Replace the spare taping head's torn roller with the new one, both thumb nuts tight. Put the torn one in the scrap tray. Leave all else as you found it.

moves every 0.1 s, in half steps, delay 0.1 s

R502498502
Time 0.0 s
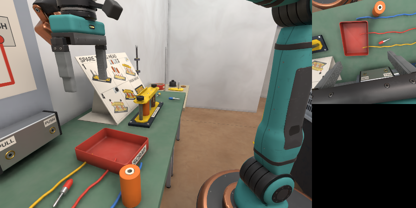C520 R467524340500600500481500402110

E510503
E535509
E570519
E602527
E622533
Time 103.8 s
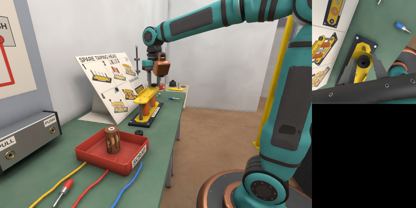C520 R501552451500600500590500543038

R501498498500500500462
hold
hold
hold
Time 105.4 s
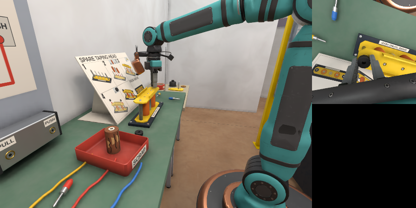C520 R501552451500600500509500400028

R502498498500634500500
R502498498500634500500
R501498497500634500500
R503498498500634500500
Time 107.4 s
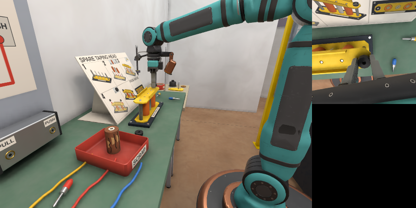C520 R501552450500600500509500600028

R504498498500498500510
hold
hold
hold
R500498498500476500500
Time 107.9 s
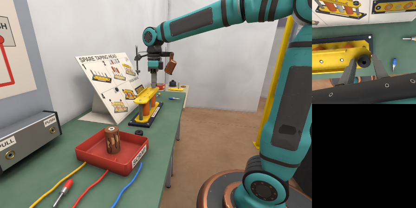C520 R501552450500600500508500600038

R500498498500434500500
R500498498500394500500
R502498498500372500500
R502498498502366500500
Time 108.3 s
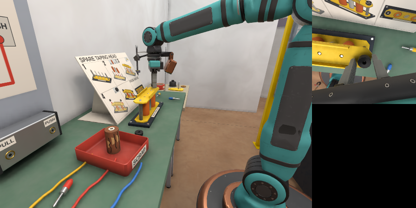C520 R501552450500600500468500595038

R503498499502366501500
R501498498502366501500
R501498499500366500500
R501498497500366500500
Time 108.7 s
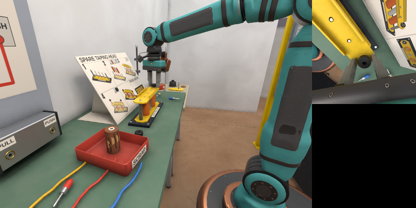C520 R501552450500600500409500542038

R501496497500366500500
R502496498500366500500
R502496498500366500500
R502498499499366502500
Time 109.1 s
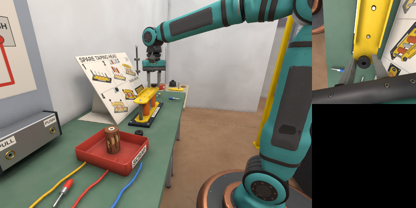C520 R501552450500600500404500473038

R503498499499366502500
R501498498500366500500
R502498499500368500500
R502498499500368500500
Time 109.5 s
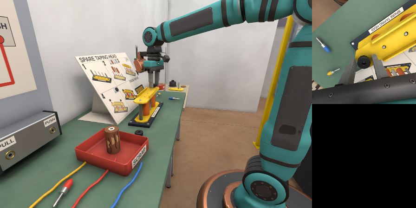C520 R501552450500600500462500408038

R502498499500366500500
R502498498500366500500
R502498498500366500500
R503498499500366500500
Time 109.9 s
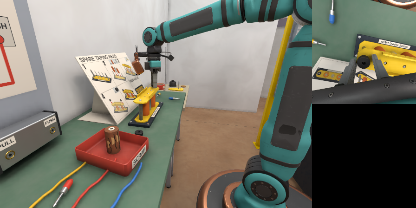C520 R501552450500600500540500408038

R501496498500366500500
R501496498500366500500
R502498499500366500500
R502498499500366500500
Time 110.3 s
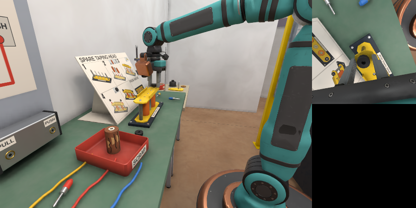C520 R501552450500600500590500456038

R501498498499366498500
R502498498500392498500
R500498498500434500500
R501498498500474500500
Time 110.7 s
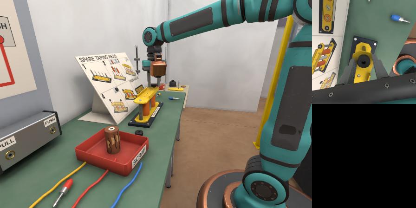C520 R501552450500600500595500532038

hold
hold
R503498499500500500462
hold
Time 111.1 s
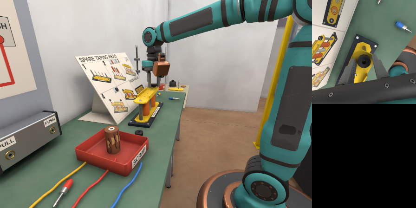C520 R501552450500600500590500543036

hold
hold
R501496498500508500500
R501498498500546500500
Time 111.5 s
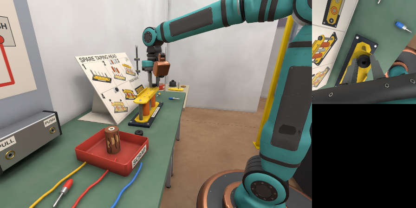C520 R501552450500600500591500542028

R501498498500588500500
R503498499500620500500
R502498500500630500500
R502498500500634500500
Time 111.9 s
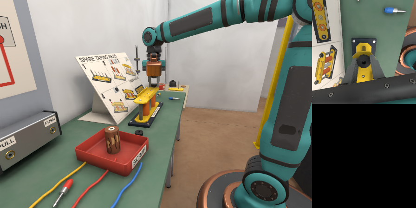C520 R501553450500600500599500483028

R502498500500634500500
R504498499500634500500
R504498500500634500500
R504498499500634500500
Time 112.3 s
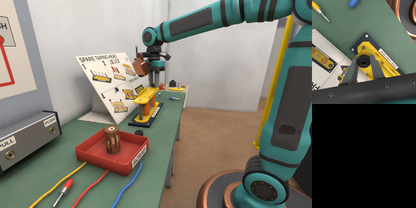C520 R501553450500600500556500417028

R506498499500634500500
R505498498500634500500
R504498499500634500500
R506498498500634500500
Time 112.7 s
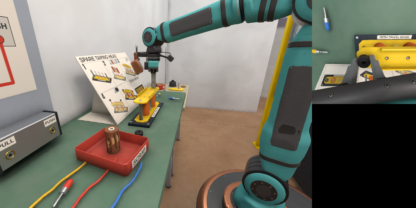C520 R501553451500600500479500402028

R505498497500634500500
R505498498500634500500
R505498497500634500500
R506498497500634500500
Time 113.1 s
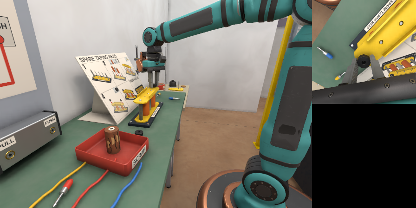C520 R501553451499600500415500447028

R505498496498634499500
R503498497498634499500
R503498496498634500500
R504498496500634500500
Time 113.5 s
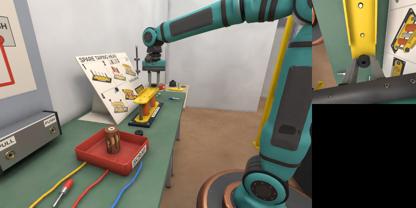C520 R501553451500600500403500525028

R503498497500634500500
R503498496500634500500
R502498496500634500500
R501498498500632500500
